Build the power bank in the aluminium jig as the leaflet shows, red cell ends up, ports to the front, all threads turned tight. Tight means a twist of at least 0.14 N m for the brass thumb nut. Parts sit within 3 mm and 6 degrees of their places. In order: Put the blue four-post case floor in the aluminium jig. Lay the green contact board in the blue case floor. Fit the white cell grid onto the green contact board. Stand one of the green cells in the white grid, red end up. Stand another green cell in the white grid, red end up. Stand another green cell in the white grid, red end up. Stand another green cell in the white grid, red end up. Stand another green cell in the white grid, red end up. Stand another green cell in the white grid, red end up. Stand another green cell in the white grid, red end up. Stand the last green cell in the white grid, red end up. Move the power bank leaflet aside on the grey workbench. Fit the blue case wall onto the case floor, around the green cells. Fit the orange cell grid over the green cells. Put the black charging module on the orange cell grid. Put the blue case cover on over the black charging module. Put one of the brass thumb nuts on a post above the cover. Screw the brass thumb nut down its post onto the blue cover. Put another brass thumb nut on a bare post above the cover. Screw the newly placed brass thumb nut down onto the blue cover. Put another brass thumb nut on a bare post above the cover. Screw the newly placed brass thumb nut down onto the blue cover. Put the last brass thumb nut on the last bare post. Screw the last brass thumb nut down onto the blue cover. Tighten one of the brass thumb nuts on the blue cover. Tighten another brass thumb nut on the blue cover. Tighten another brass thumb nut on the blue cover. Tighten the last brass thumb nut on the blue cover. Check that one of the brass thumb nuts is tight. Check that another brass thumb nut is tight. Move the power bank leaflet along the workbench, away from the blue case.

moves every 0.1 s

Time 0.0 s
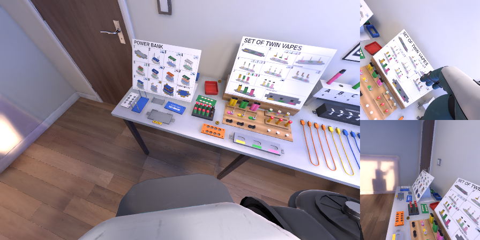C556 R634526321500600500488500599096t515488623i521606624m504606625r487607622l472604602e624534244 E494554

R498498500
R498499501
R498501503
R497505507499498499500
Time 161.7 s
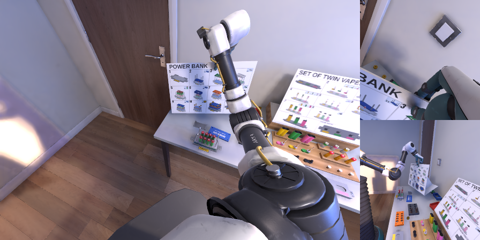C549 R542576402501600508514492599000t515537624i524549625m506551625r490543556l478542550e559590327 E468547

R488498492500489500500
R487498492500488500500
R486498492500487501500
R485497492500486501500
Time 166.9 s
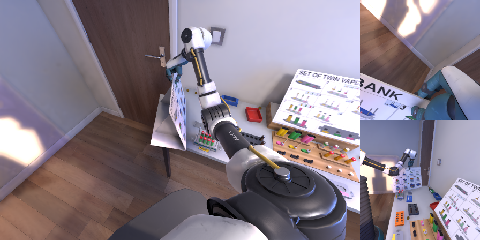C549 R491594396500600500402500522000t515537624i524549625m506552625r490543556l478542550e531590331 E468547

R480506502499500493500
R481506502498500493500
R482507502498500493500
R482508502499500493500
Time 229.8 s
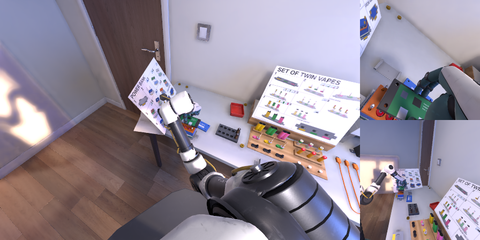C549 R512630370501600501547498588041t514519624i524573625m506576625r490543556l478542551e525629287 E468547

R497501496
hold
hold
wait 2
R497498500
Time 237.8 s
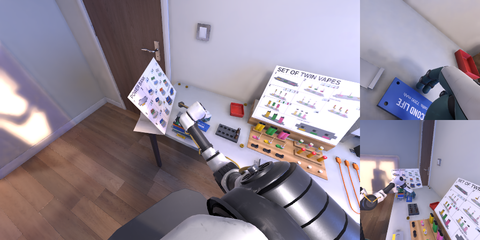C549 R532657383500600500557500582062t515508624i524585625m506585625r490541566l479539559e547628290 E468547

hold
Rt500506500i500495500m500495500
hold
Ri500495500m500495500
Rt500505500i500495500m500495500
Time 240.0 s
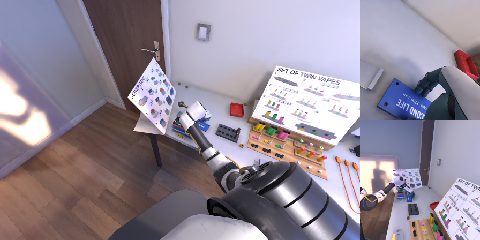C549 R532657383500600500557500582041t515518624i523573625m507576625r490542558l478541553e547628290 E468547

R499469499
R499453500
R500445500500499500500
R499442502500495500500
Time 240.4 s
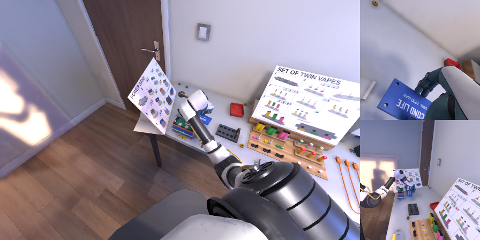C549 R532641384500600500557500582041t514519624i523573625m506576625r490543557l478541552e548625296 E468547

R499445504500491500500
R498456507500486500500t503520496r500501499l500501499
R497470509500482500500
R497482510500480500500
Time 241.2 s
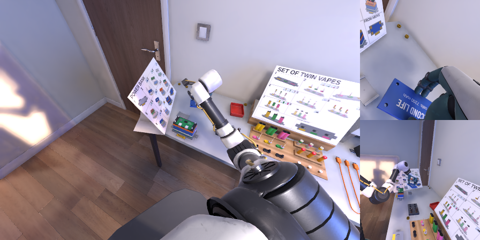C549 R530621392500600500510500599041t514519624i523573625m506576625r490543556l478542551e560614307 E468547

R498498508501481501500
R498498507500480501500
R498498506500480500500
R498498504501481500500
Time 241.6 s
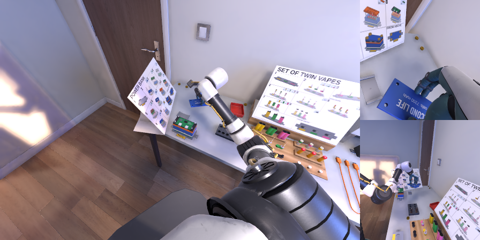C549 R529621395500600500482500598041t514519624i523573625m506576625r490543556l478542551e569609308 E468547

R498498502501481501500
R498497500500481501500
R499498499500481500500
R499498497500481500500
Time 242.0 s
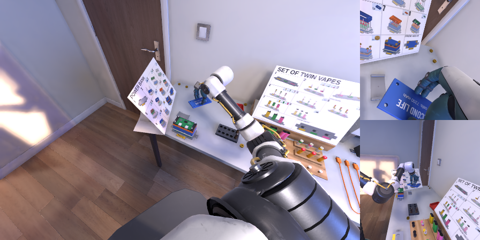C549 R529621395500600500459500591041t514519624i523573625m506576625r490543556l478542551e576603309 E468547

R499498495500481500500
R499497493500480500500
R499498492500481501500
R499498491500481501500
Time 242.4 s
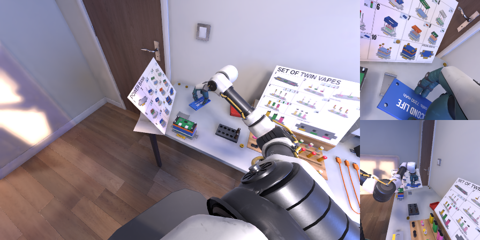C549 R528621393500600500433500574041t514519624i523573625m506576625r490543556l478542551e583596309 E468547

R499498489500481500500
R500498488500481500500
R500498488500481500500
R500498488500481500500
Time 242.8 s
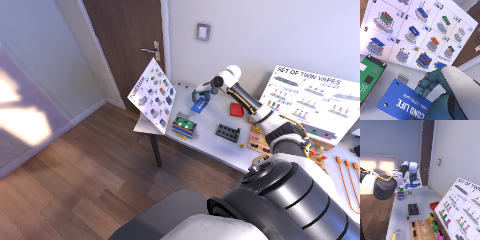C549 R528621388500600500415500553041t514519624i523573625m506576625r490543556l478542551e587590309 E468547

R499498487500480500500
R499498488500480501500
R499497488500481501500
R500498488500481500500
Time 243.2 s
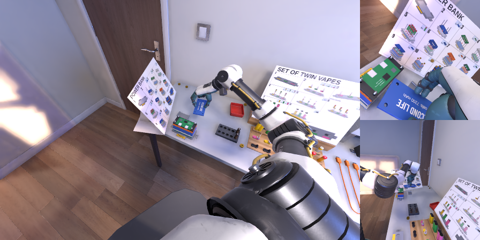C549 R528621384499600500405499530041t514519624i523573625m506576625r490543556l478542551e589587310 E468547

R500498488500481500500
R499498488500481500500
R499498487500481500500
R500499487500481499500
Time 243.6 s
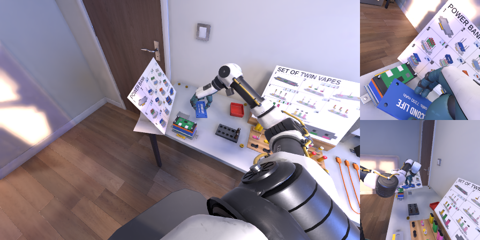C549 R528621379499600501400499500041t514519624i523573625m506576625r490543556l478542551e587588311 E468547

R500499487500481499500
R499498487499480500500
R499498488499480500500
R500498488500481500500
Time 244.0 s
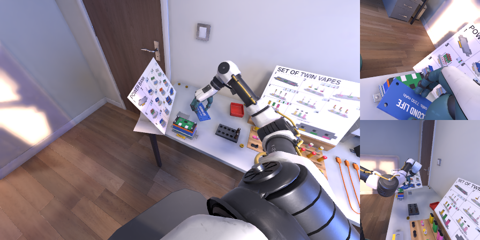C549 R528621375499600500403499475041t514519624i523573625m506576625r490543556l478542551e582590313 E468547

R500498488500482500500
R500498489500484500500
R499498491500488499500
R500498495500493499500
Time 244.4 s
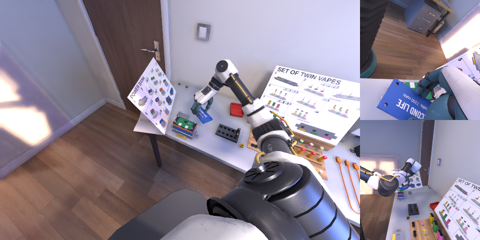C549 R529621371499600500411500454041t514519624i523573625m506576625r490543556l478542551e579592315 E468547

hold
hold
hold
hold
B498498504
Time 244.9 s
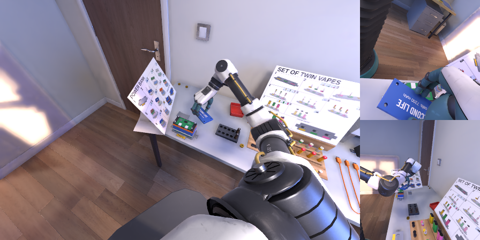C549 R529621371500600500412500452041t514519624i523573625m506576625r490543556l478542551e578593315 E468547

B494493511
B489488520
B485484528
B481480536
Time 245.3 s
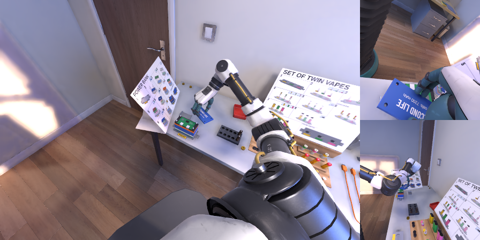C549 R529621371500600500412500452041t514519624i523573625m506576625r490543556l478542551e579593314 E468547

B478476542
B476472548
B474469552
B472467555
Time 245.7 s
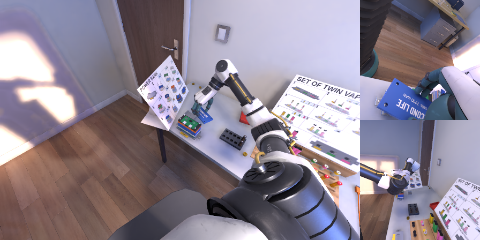C549 R529621371500600500412500452041t514519624i523573625m506576625r490543556l478542551e578593314 E468547

B471466557
B470466558
B470465559
B471467557
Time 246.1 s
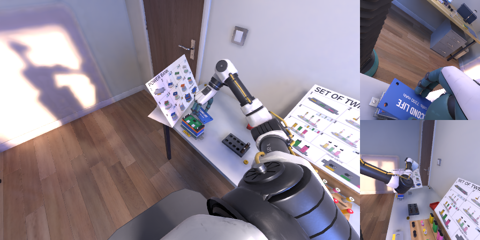C549 R529621371500600500412500452041t514519624i523573625m506576625r490543556l478542551e577593314 E468547

B473469554
B475471549
B478474544
B481478538
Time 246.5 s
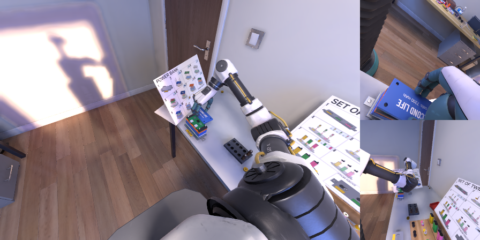C549 R528621371500600500412500452041t514519624i523573625m506576625r490543556l478542551e577593315 E468547

B484482531
B487486524
B492492515
B497497506
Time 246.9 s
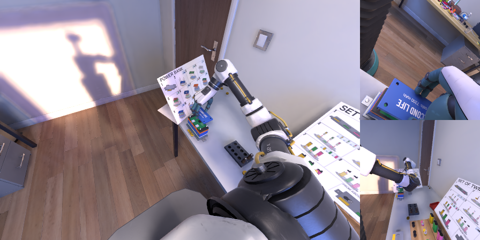C549 R528621371500600500412500452041t514519624i523573625m506576625r490543556l478542551e577593315 E468547

hold
hold
hold
hold
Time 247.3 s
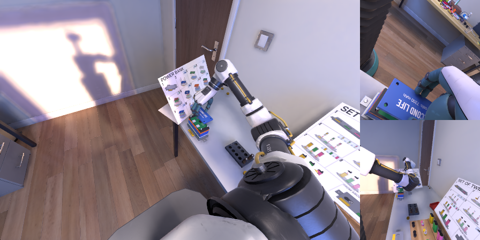C549 R529621371500600500412500452041t514519624i523573625m506576625r490543556l478542551e578593315 E468547

hold
hold
hold
R492506505
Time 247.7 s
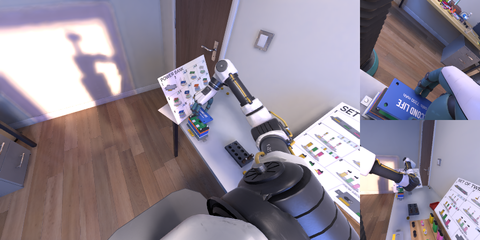C549 R529621371500600500412500452041t514519624i523573625m506576625r490543556l478542551e578593315 E468547

R487515511
R488523509
R495524504
R499516499
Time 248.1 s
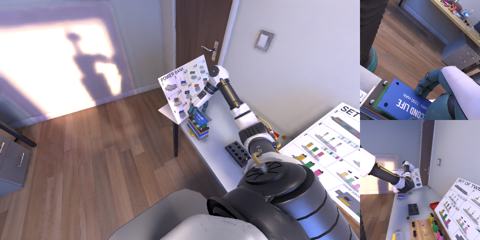C549 R525630374500600500412500452041t514519624i523573625m506576625r490543556l478542551e569599316 E468547

hold
R500498498
hold
hold
hold
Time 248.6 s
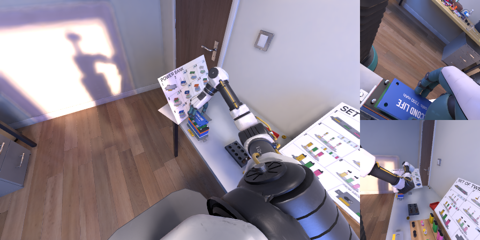C549 R525632374500600500412500452041t514519624i523573625m506576625r490543556l478542551e569600316 E468547

R501498497501501501500
R502498494
R503498493
R503498493500501501500
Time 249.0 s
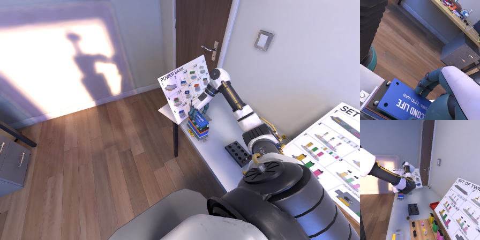C549 R526632373499600501412499453041t514519624i523573625m506576625r490543556l478542551e572599314 E468547

R503498493
R503498493
R502498494
R501498496
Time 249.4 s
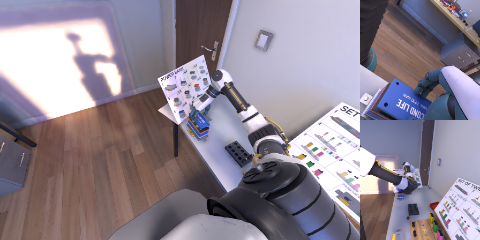C549 R527632371498600501412499453041t514519624i523573625m506576625r490543556l478542551e576598313 E468547

hold
R499499499
R499500499
R500501499
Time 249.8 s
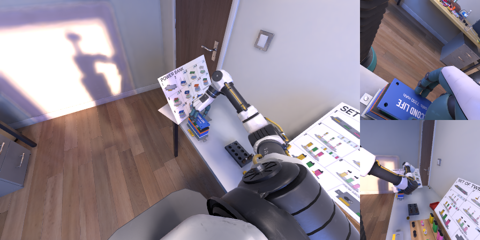C549 R527632371498600501412499453041t514519624i523573625m506576625r490543556l478542551e577598313 E468547

R500501498
R500501498
R499501499
hold
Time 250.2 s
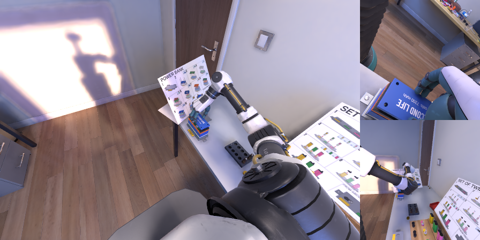C549 R527633371498600500412499453041t514519624i523573625m506576625r490543556l478542551e576598312 E468547

hold
hold
R500499499
R500501499
R500503499
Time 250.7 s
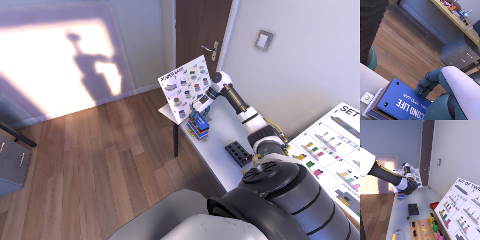C549 R527634371498600501412499453041t514519624i523573625m506576625r490543556l478542551e576598312 E468547

R499503498
hold
R499499498
R500499499
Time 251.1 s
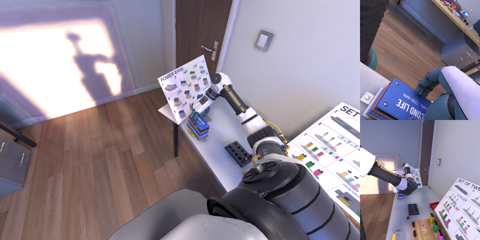C549 R527635370498600500412499453041t514519624i523573625m506576625r490543556l478542551e576599312 E468547

hold
R500499500
hold
R499499499
hold
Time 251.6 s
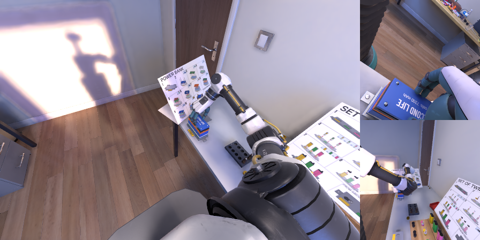C549 R527636371498600501412499453041t514519624i523573625m506576625r490543556l478542551e576599312 E468547

R499499498
hold
R500500498
hold
R500498499
R500498499
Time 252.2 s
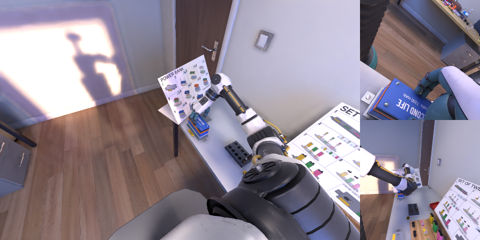C549 R527636370498600501412499453041t514519624i523573625m506576625r490543556l478542551e576599312 E468547

hold
hold
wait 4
R499499499
R499500499
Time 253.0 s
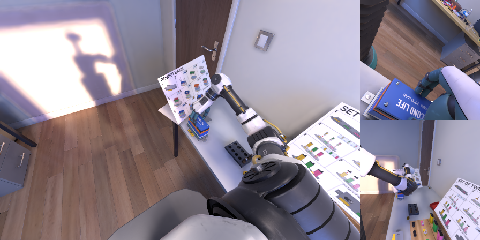C549 R527636371498600501412499453041t514519624i523573625m506576625r490543556l478542551e576599312 E468547

R499501499
hold
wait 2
Rt502517497i500494499m500491498r500500501l501499501
Rt501506499i500501500m500498499r500498503l501498503
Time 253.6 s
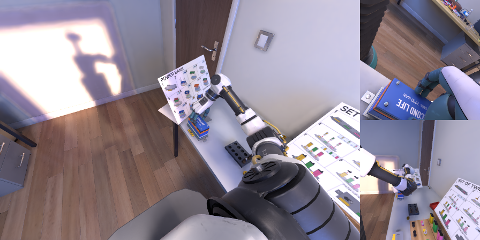C549 R527637371498600501412499453041t514519624i523573625m506576625r490543556l478541551e576600312 E468547

Rt501494500i500509501m500506500r500499505l501498506
Rt501490500i500512500m500509500r500498505l501498507
Rt501488500m500509500
R500499499t500493500m500505500r500500502
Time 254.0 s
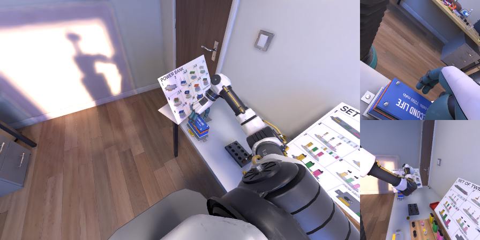C549 R527637371498600501412499453061t515509624i523585625m506585625r490541562l479539558e576600312 E468547

Rr500500502
Rr500500502l500500501
R499490499500501500500r500500502
R499475499500502500500r500500502
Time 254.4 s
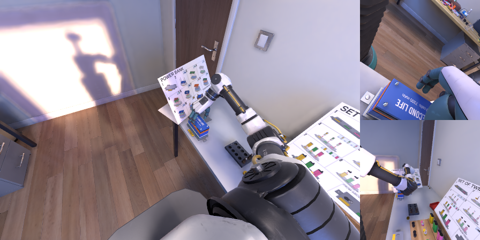C549 R527635371498600500411499454063t515508624i523586625m506585625r490541564l478539560e576599312 E468547

R500463503500506500500
R501461507500511500500r500499501
R501470510500516500500r500499501
R501483512500518500500
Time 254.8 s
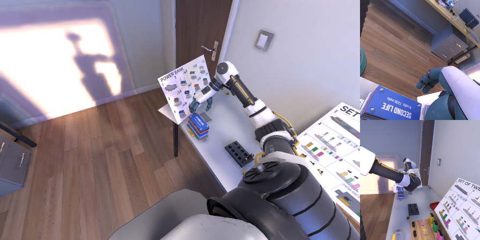C549 R528621374499600501405499470063t515508624i523586625m506585625r490540566l478539560e581592314 E468547

R501494513500519501500
R500499513500520501500
R500499513500520500500
R500498513500520500500
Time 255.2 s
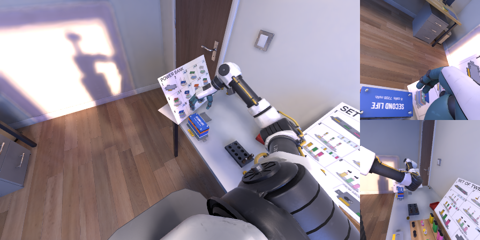C549 R528621380498600500400498498063t515508624i523586625m506585625r490540566l478539560e584590312 E468547

R500498512500519500500
R501498513500519500500
R501499513501519500500
R501498513501520500500
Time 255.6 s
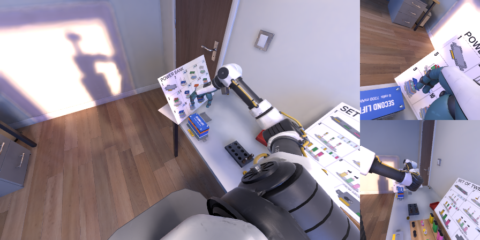C549 R528621386498600501403498526063t515508624i523586625m506585625r490540566l478539560e586589311 E468547

R500498513500519500500
R500498513500519500500
R500498513500519500500
R500499512500520499500
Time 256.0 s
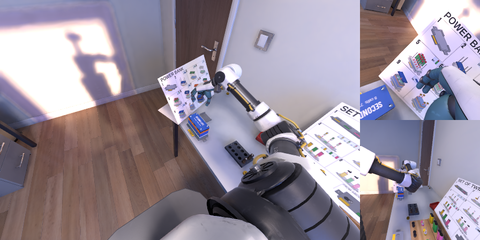C549 R529621392498600500414499551063t515508624i523586625m506585625r490540566l478539560e585591311 E468547

R500498511500520500500
R501498509501520500500
R502498506501519500500
R502499503500519499500
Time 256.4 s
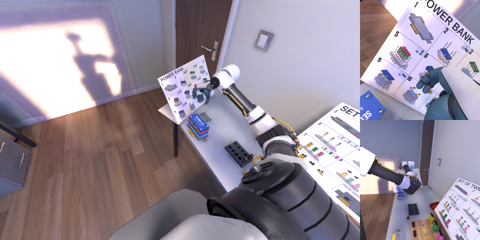C549 R530621396499600501432498573063t515508624i523586625m506585625r490540566l478539560e583595310 E468547

R502498501500519499500
R501499499500519500500
R502499496500519500500
R503498494500520500500
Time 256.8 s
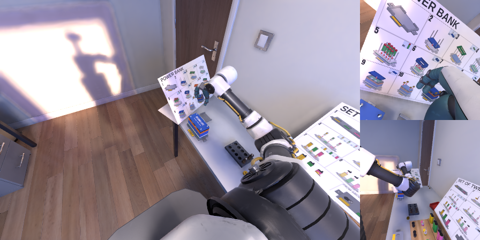C549 R531621395499600501455499589063t515508624i523586625m506585625r490540566l478539560e582598308 E468547

R503498491500520500500
R503498489500519500500
R504499487499519499500
R504499486499520499500
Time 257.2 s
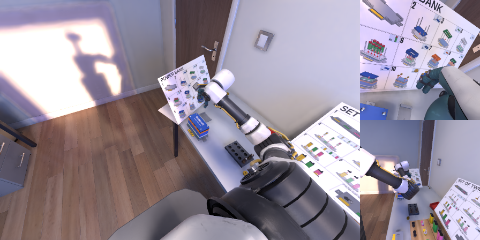C549 R533621391499600501482499598063t515508624i523586625m506585625r490540566l478539560e581601305 E468547

R504499486500519500500
R504498486500519500500
R504498487499517500500
R502498489499515500500
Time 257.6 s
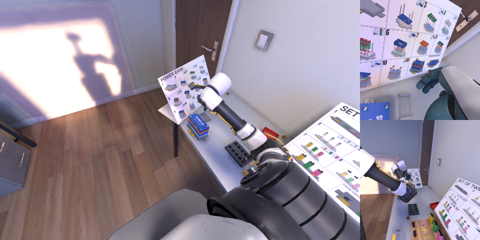C549 R535621386499600500508500600063t515508624i523586625m506585625r490540566l478539560e579606303 E468547

R501499492500510499500
hold
hold
hold
hold
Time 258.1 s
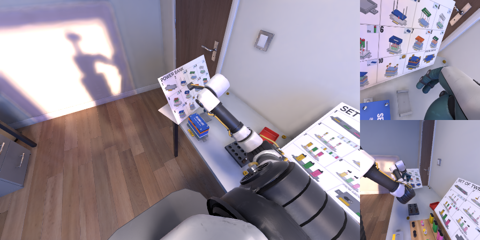C549 R535621385500600500514500599063t515508624i523586625m506585625r490540566l478539560e576609302 E468547

hold
R499498499t500498500i499503501m500495499
Rt500492501i497510501m499479490
Rt500485500i494515500m499465472
Rt500483499i493516498m500466457
